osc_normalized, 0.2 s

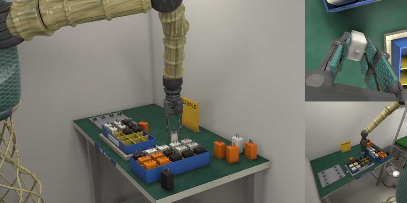R 658 -430 78, -1 0 -100, -65 76 0, 29. Base. Camera -499 -1354 674, 71 64 -29, 66 -75 -5

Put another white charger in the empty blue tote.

[-0.028, 0.052, 0.212, 0.004, 0.000, 0.055, 0.68, 0.000, 0.000, 0.000]
